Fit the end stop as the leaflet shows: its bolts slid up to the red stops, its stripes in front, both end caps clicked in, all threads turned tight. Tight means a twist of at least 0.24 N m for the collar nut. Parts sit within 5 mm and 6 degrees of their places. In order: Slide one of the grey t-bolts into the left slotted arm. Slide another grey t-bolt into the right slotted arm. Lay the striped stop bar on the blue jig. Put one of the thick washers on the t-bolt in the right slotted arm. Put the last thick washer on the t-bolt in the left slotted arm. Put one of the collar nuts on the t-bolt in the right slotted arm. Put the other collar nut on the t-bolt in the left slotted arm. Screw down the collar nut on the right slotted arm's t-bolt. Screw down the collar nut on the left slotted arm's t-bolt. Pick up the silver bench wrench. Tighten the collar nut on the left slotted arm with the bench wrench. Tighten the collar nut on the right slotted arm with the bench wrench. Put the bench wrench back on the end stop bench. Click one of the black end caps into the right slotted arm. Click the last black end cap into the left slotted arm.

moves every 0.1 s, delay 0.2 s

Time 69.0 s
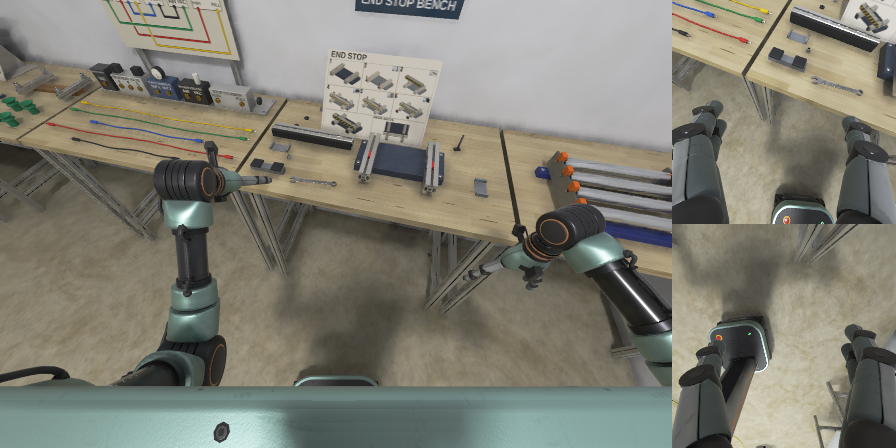C554 R601648315500600500600500492126t500425645i512574646m488574647e622596239 L436615367498572570600496508126t500575645i512426647m488426647e435624265 E500554

R499500499 L499501499
R499503499e499505501 L499503499e500504500
R499506499e500509501 L499507499e500508501
R500510499e500512501 L499510499e500511501
R500513499e500515501 L499513499e500514501
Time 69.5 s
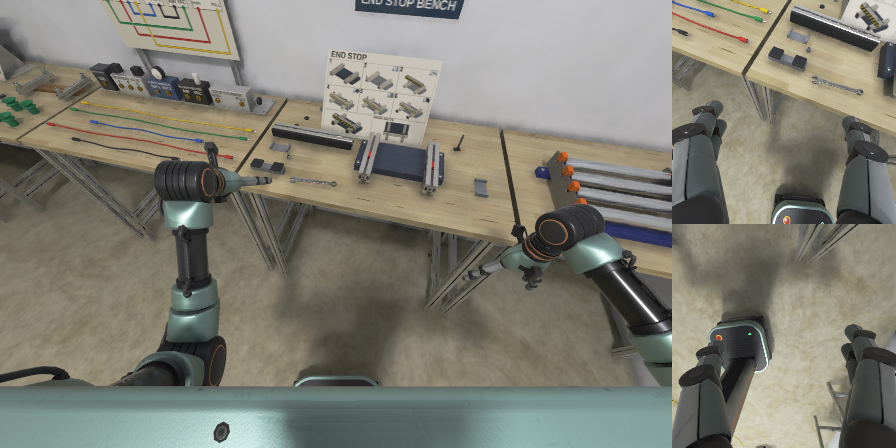C554 R601649315500600500600500492126t500425645i512574646m488574647e622597239 L436616367498572570600496508126t500575645i512426647m488426647e435624265 E500554

R500516499e500518501 L499516499e500517501
R499519499e499522501 L499520499e500521500
R499522499e498524500 L499522499e500522499
R499525499e496527500 L499526499e500523498
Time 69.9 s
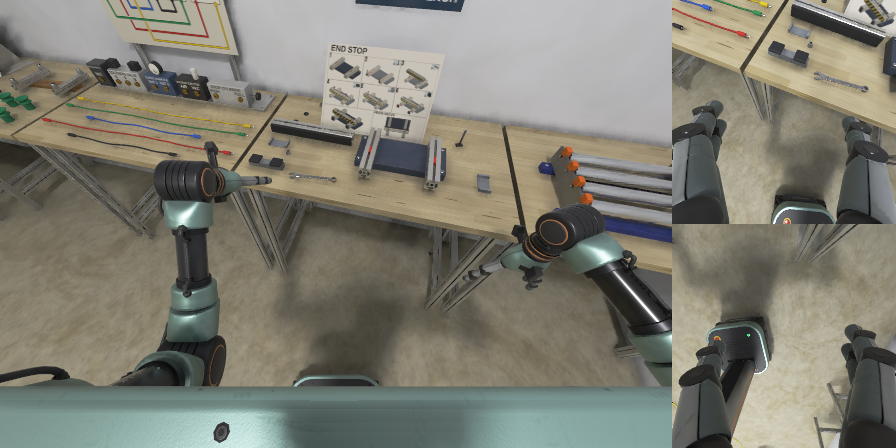C554 R601649315500600500600500492126t500425645i512574646m488574647e622598239 L436616367498572570600496508126t500575645i512426647m488426647e435625265 E500554

R500525499e497526500 L499525499e501523498
R500524499e498525500 L499524499e501523499
R499521499e499523500 L500521499e501522501
R499520499e499523500 L500521499e500521500
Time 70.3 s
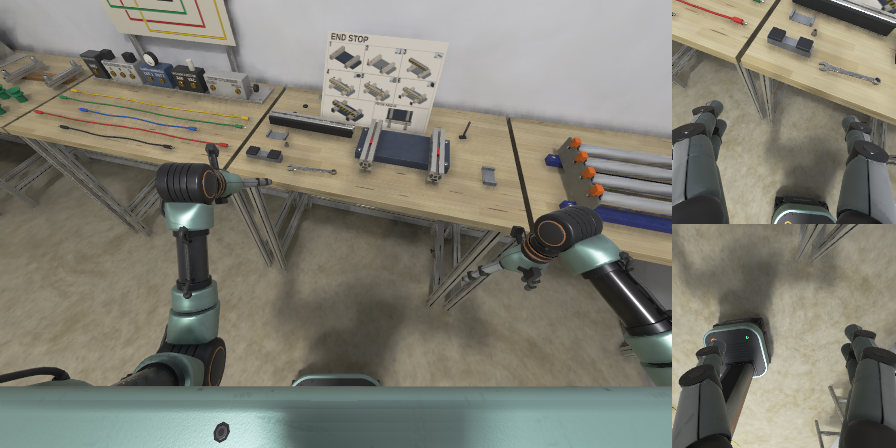C554 R601650316500600500600500492126t500425645i512574646m488574647e621598238 L436617367498572569600496508126t500575645i512426647m488426647e435624264 E500554

R499519499e499522501 L499519499e500521501
R499520499e499522501 L499520499e500521501
R499521499e499523500 L499521499e500522501
R500521499e499523500 L499522499e500522500
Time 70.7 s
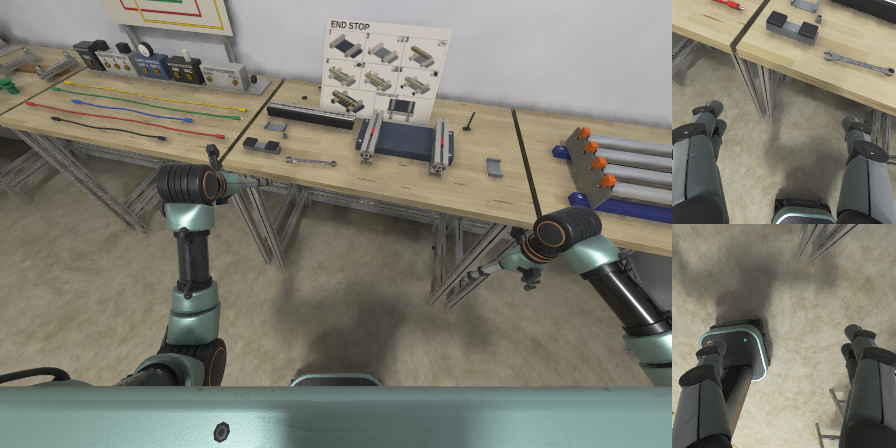C554 R601650315500600500600500492126t500425645i512574646m488574647e621599239 L436617367498572570600496508126t500575645i512426647m488426647e435625264 E500554

R500521499e500523500 L499521499e500522501
R500521499e499523500 L499521499e500522501
R499520499e499523501 L499520499e500522501
R499520499e500523501 L499521499e500522501
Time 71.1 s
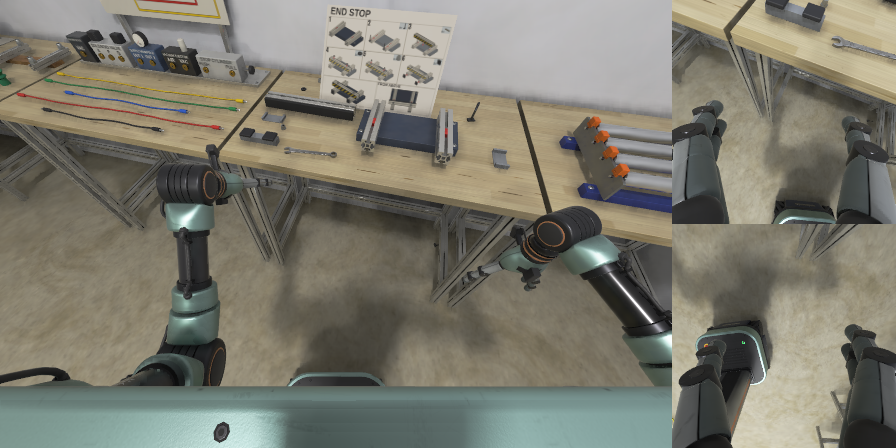C554 R601650315500600500600500492126t500425645i512574646m488574647e621598239 L436617367498572570600496508126t500575645i512426647m488426647e435624264 E500554

R499521499e499523501 L500521499e501522501
R500521499e499523500 L500521499e501521500
R500521499e499523500 L500521499e500522500
R500519499e500522501 L499520499e500521501
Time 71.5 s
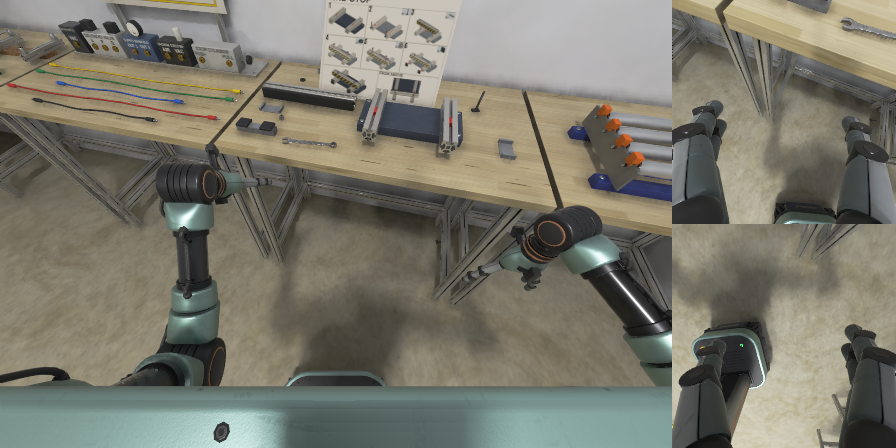C554 R601650315500600500600500492126t500425645i512574646m488574647e621598238 L436617367498572569600496508126t500575645i512426647m488426647e435624264 E500554

R499521499e499524500 L499522499e500522500
R499521499e499523500 L499521499e500521500
R499521499e499523500 L499521499e500522501
R500519499e500522501 L499519499e500521502
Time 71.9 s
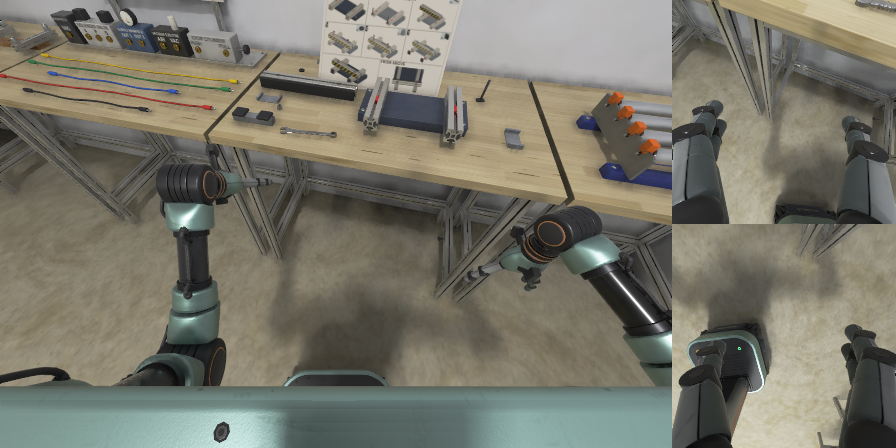C554 R601650315500600500600500492126t500425645i512574646m488574647e621599238 L436617367498572570600496508126t500575645i512426647m488426647e435625264 E500554

R500521499e499523501 L499521499e500522501
R500520500e499522501 L500520500e500521501
R499521499e499523500 L500522499e501522500
R499521499e499524500 L499522499e500522500
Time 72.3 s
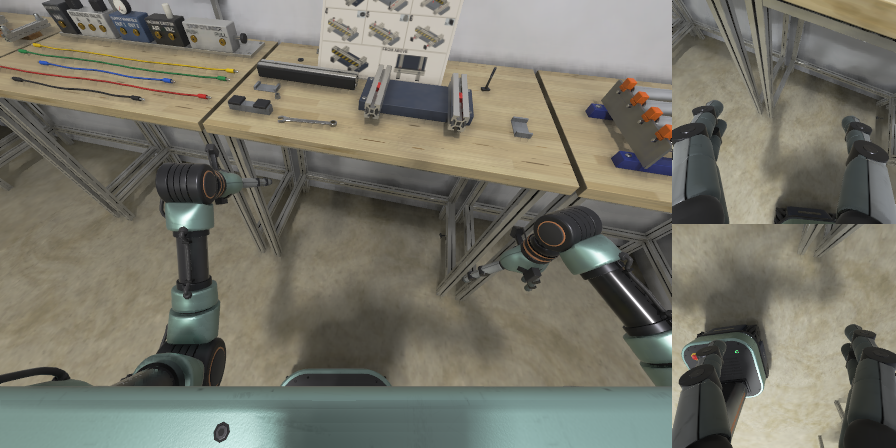C554 R601650315500600500600500492126t500425645i512574646m488574647e621598239 L436617367498572570600496508126t500575645i512426647m488426647e435624264 E500554

R499520499e500522501 L499520499e500521501
R500520499e500523501 L499521499e500522501
R500521500e499524501 L500522500e501522500
R500521500e499523500 L500521499e500521500
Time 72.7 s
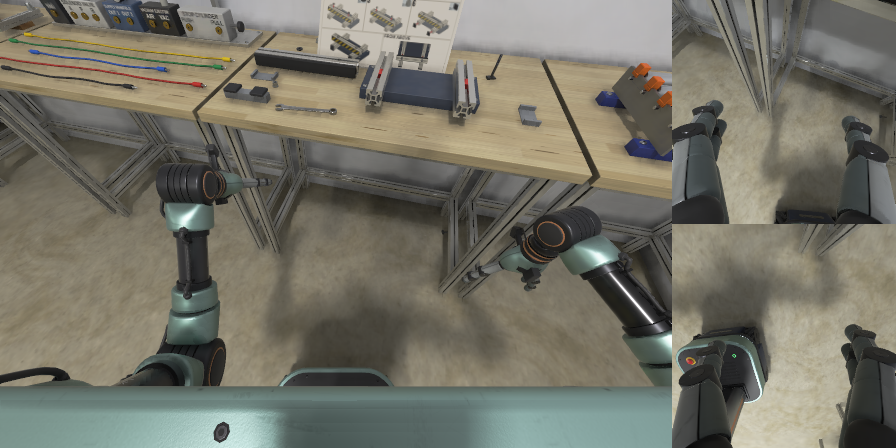C554 R601650315500600500600500492126t500425645i512574646m488574647e621598239 L436617367498572570600496508126t500575645i512426647m488426647e435624264 E500554

R499520499e499522500 L499520499e500521501
R499520499e500522500 L499520499e500522501
R500521499e499523500 L499522500e500522500
R500521499e499522500 L500521500e500521500
